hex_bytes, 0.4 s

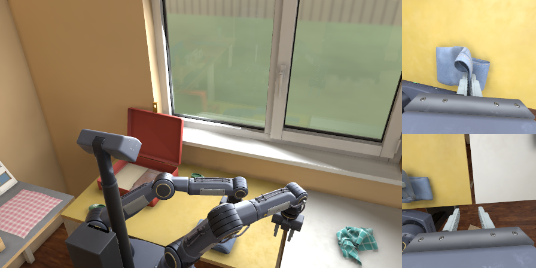R 295 1042 910, -9 100 4, 92 10 -39, 44. L 85 1132 1077, -22 97 9, 90 24 -37, 7. Base. Camera 1245, -2 52 85, 100 3 0

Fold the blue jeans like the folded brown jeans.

8018007FF8008008009A07FF8DD92C8567FF7FCF5B800800800
